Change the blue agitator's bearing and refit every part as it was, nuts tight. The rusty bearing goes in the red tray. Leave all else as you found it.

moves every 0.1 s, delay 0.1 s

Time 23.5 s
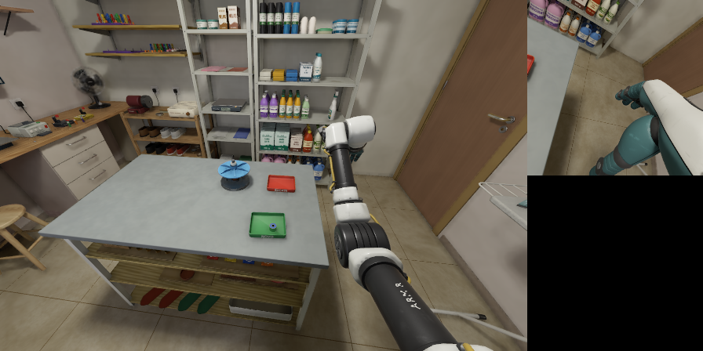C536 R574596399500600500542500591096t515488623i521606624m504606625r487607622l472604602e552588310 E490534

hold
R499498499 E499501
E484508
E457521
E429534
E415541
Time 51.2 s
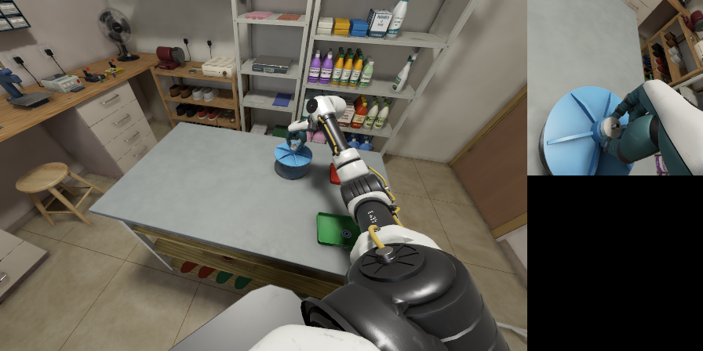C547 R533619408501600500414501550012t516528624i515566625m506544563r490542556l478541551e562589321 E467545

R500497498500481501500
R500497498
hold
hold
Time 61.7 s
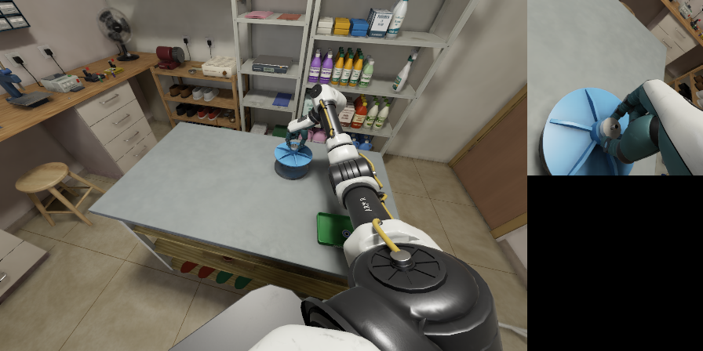C547 R533618408500600500402500522013t515527625i515565626m506545562r490543556l478541551e554582327 E467545

R501496499501521500500t500498500i500502500
R501497498501531499500t501497500i500504500
R500498497500540500500t500494499i500508499m500500502r500499501l500499501
R500499498500544500500t500496500m500499506r500497503l501498503
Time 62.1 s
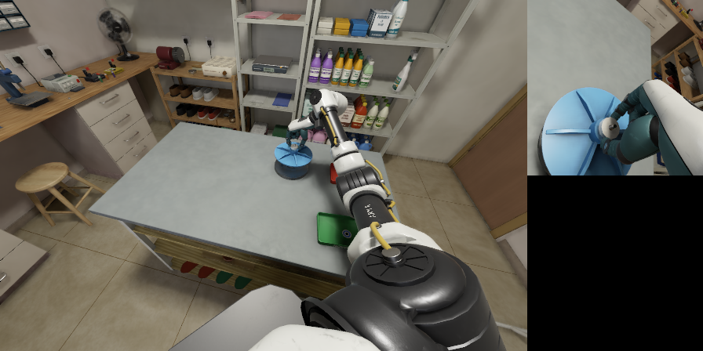C547 R533618408501600500412500547017t515525625i515568626m506545562r490543556l478541551e561588322 E467545

R499499499500548500500t500498500r500498506l501498505
R499499499500549500500i500500499m500500506l500499503
R498499498500551501500i500498500m500500506r500500503l500500502
R499499498501554500500r500500502l500500502
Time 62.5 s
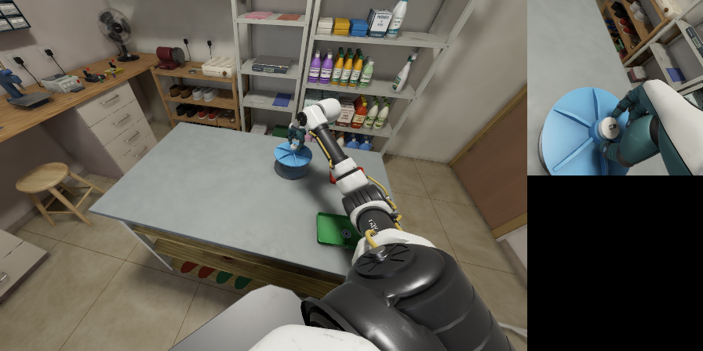C547 R533618408501600500457500590023t515521625i515574625m506544568r490540561l478539555e564597315 E467545

R499500498500555500500m500499504r500500502
R499500498500555500500m500500502r500500502
R499499498499554499500m500500501r500500502l501500502
R499499498499555499500r500500502
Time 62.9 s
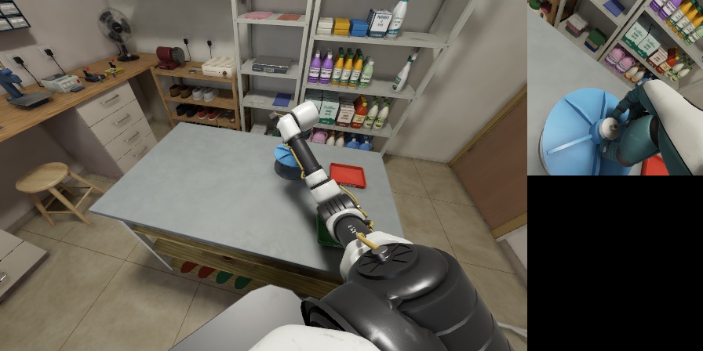C547 R533618408499600501530500595022t515521625i515573625m506543574r490540564l478539557e547604314 E467545

R499499498499554499500r500500502
R499500497499554499500l500500501
R499499497499549499500
R499498497499541500500
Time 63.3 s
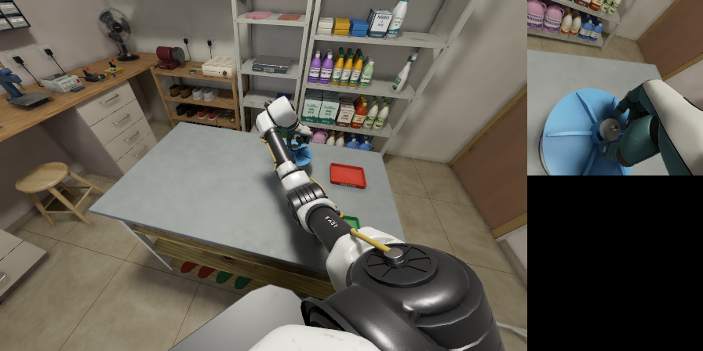C547 R533618408500600501587500549022t515521625i515573625m506544574r490540566l479539559e527598321 E467545

R499498498500535500500
R499498498500528500500
R499498497500516500500
hold
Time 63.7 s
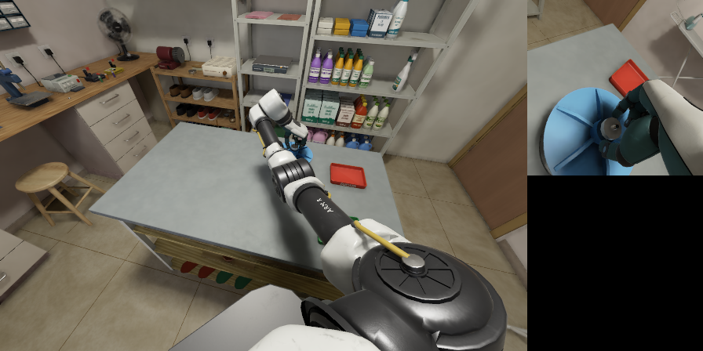C547 R533618408500600500600500500022t515521625i515573625m506544574r490540566l479539559e518582328 E467545

hold
hold
R500498499500496500500t500510500i500491500
R500498499500490500500t500512500i501488500
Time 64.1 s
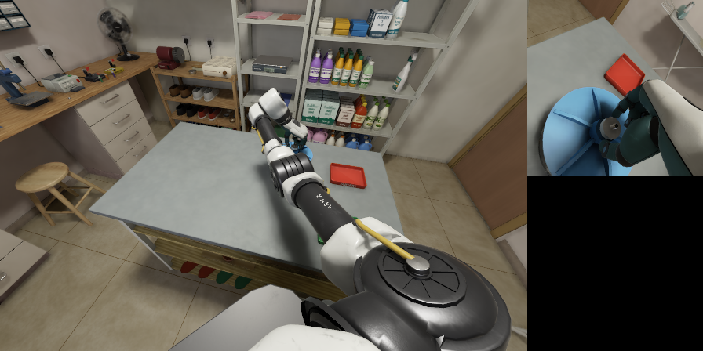C547 R533618407500600500600500495022t515521625i515573625m506544574r490540566l479539559e517581329 E467545

R501497498500479500500t500512500i501488500
R501498498500469500500t500505498i501495498r500500499
R501498498500458500500t501511496i502489496m500500497r500500497l500500498
R500498498500451500500t501517494i502484494l501500497
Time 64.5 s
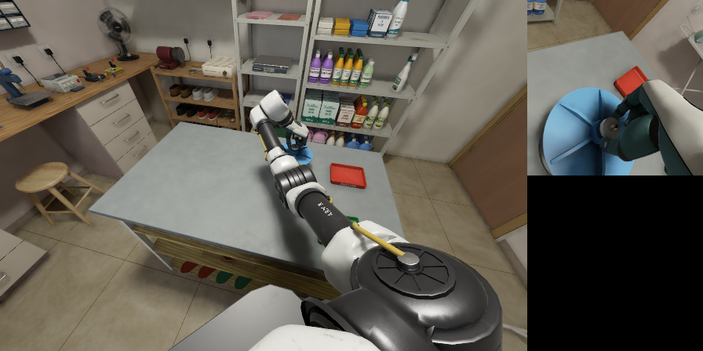C547 R533618408500600500598500521015t515525626i515567627m506544574r490540566l479539559e521590325 E467545

R500497498500446500500i502485495m500500497r500500497
R500497499501445500500t501519495i502483495m500500497r500500497l501501497
R500496499501446500500m500500497r500500497
R499496499500446500500m500500497r500500497l500500498
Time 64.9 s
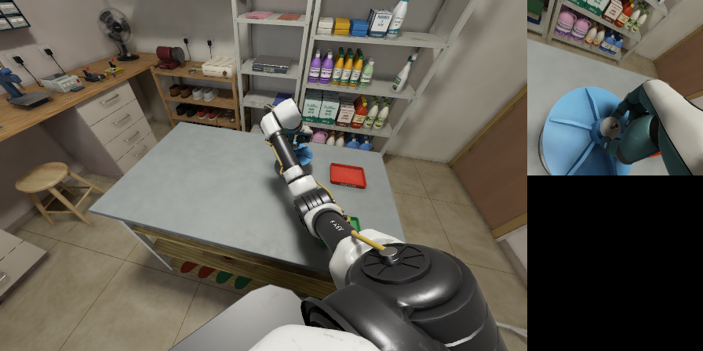C547 R533618408500600500560500580014t516526624i515567625m507544570r490540562l479539556e537603316 E467545

R499496499500446500500m500500497r500500497l500500498
R499496499500447501500
R499496499500447501500m500500497r500501498l500501498
R499496499500448501500
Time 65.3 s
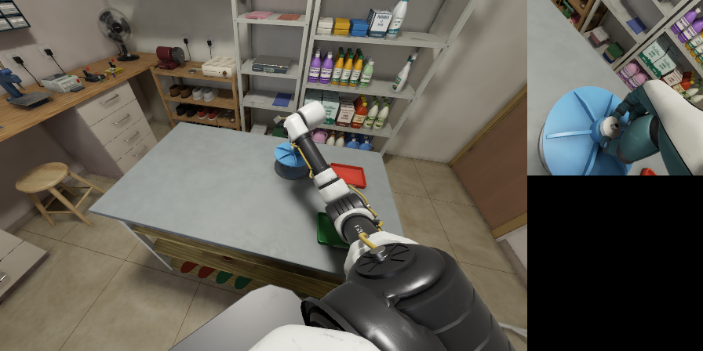C547 R533618408501600500489501599014t516527624i515567625m507544567r490540559l479540553e558602313 E467545

R499496499500450501500t500517495i503482495m500500497r500501498l500501498
R500496499500452502500
R500495499500455501500
R500496499500458501500m500501499r499502499l500501500
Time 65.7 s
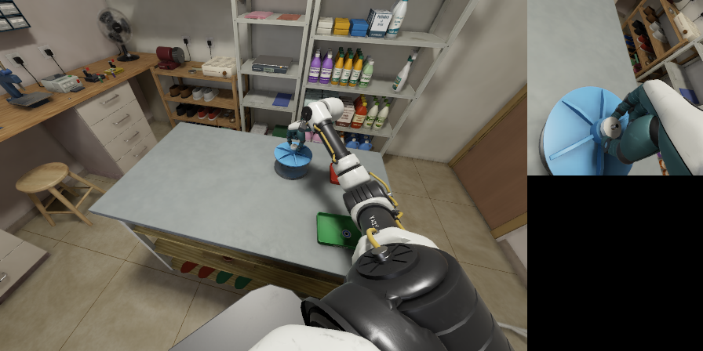C547 R533618408501600500427501569013t515527624i515567625m507544563r490541557l478541551e565592317 E467545

R499496498500461500500
R499495498500473500500
R499496498500487500500
hold
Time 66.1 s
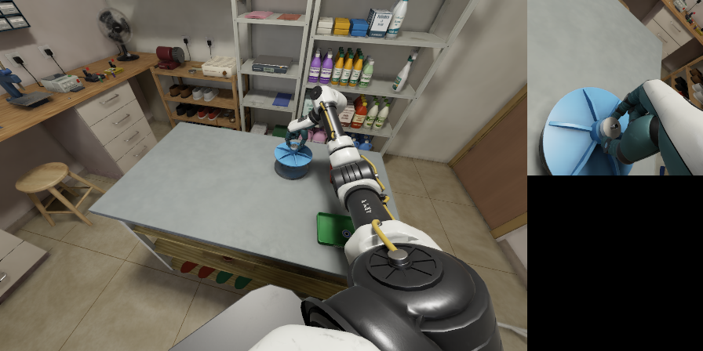C547 R533618408500600500403500524014t515526624i515567625m507545562r490543556l478542551e555583326 E467545

hold
hold
R500496498500505500500t501510498i501490498
R500496498500510500500t500501500i500499500
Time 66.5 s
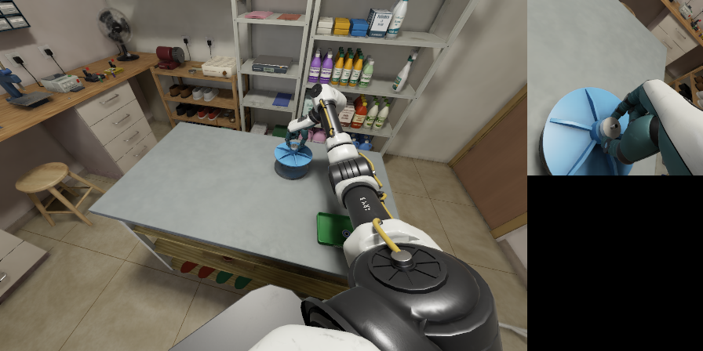C547 R533618408500600500402500522014t515526624i515567625m507545562r490543556l478542551e554582327 E467545

R501496498501521499500t500498500i500502500
R501497498501531499500t500496500i500504500
R500498498500540500500t500496500i500505500
R500499498500544501500
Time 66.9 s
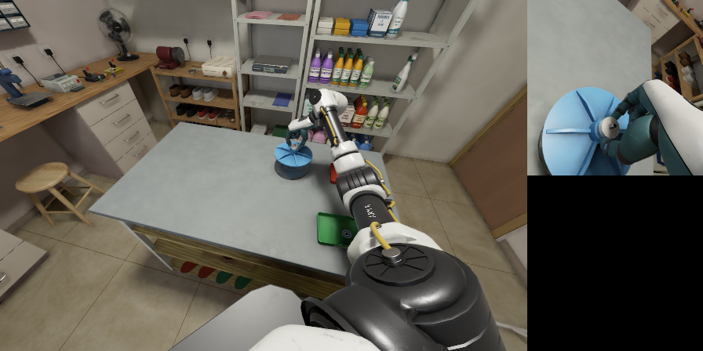C547 R533617408501600500412501547018t515524625i515569626m507545562r490543556l478542551e561588322 E467545

R499499498500548501500m500499505r500500503l501498503
R499499498500549500500m500499506r500499504l500499503
R498499499500552500500m499500507r500498507l501498505
R499499499500553500500i500499500m499500506r500499504l500499502
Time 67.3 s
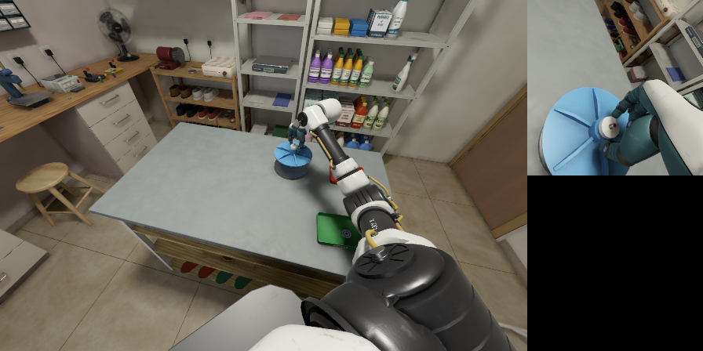C547 R533617408500600500458500591022t514521625i515573626m507544566r490542559l478541553e565597314 E467545

R499499498500554500500t501500500m500500505r500501503l500500502
R500500498500554499500m500500502r500500502l500500502
R499500498500554499500m500500502r500500502
R499499498499555499500m500500502
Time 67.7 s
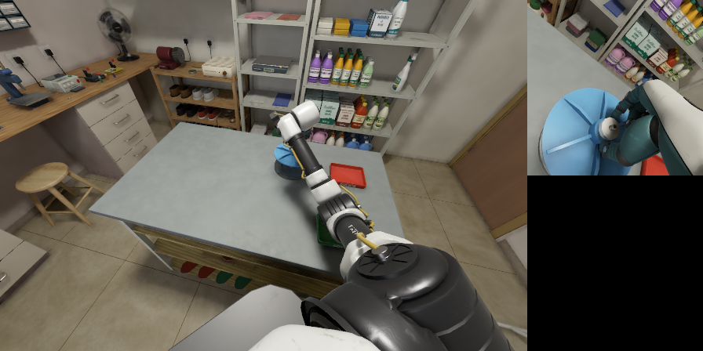C547 R533618408499600501529500596022t515521625i515572626m506544572r490542563l478540557e548604314 E467545

R499499498499554499500r500500501l501500501
R499499497499554499500r500499501
R498499497499549500500l500500501
R498498497499542500500r500499501
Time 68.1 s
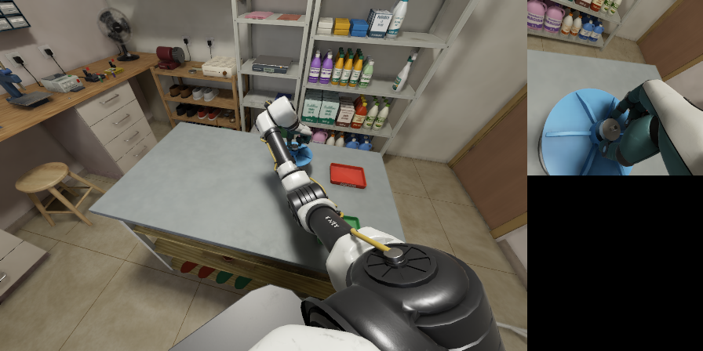C547 R534618408500600501587500550022t515521625i515572626m506544574r490541565l479540558e527598321 E467545

R499498498500535499500l500499501
R500498498500529499500
R500498497500516500500
hold
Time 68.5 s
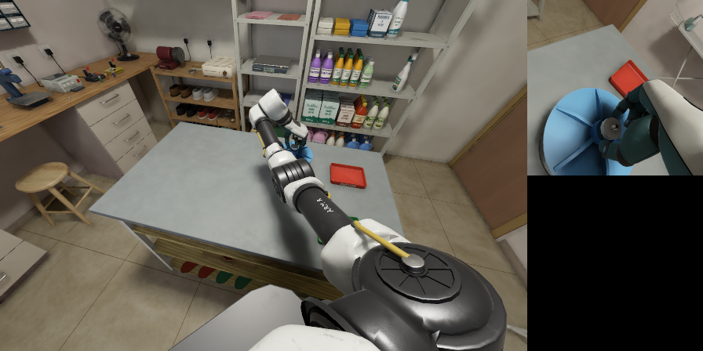C547 R533618408500600500600500500022t515521625i515572626m506544574r490540566l478539559e518582328 E467545

hold
R500497498500500500500
hold
hold
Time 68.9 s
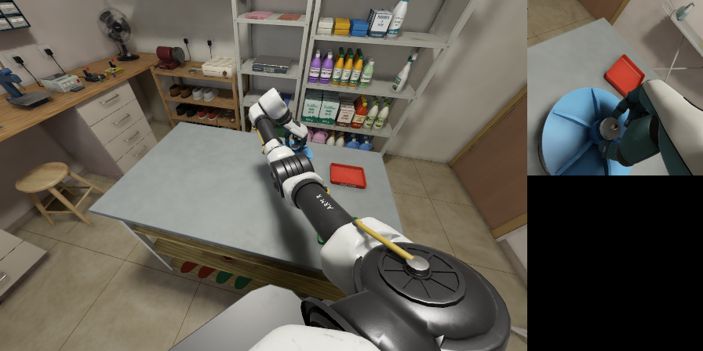C547 R533618407500600500600500495022t515521625i515572626m506544574r490540566l478539559e517581329 E467545

R499498499500496500500t500505500i500495500
R500498499500490500500t500513500i501487500
R500498498500479500500t500513500
R501498498500469500500t500504499i500495499
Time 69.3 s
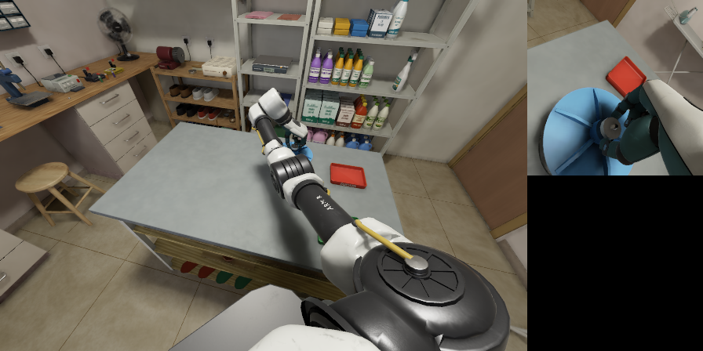C547 R533618408500600500600500501015t515525625i515568626m506544574r490540566l478539559e518583328 E467545

R501499498500458500500t500510496i501489496m500500497r500501498l501501498
R501499498500451500500t501517494i503483494r500500497
R500498498500447500500t500518494i503484494m500500497l501501497
R500497498500445500500t500520494i503482494m500500497r500500497
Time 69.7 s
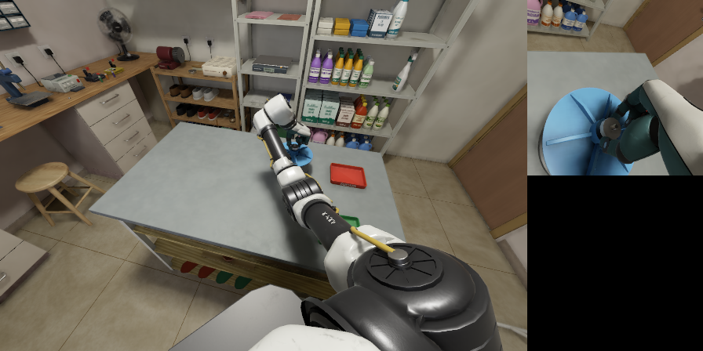C547 R534618408500600500585500552013t516526625i515565626m506544572r490540564l479540558e528598320 E467545

R500497499500445500500m500500497r500500497l500500498
R500497499500446501500t499518495m500500497r500500497l500500498
R500496499500446501500m500500497r500500497l500500498
R500496498500447501500
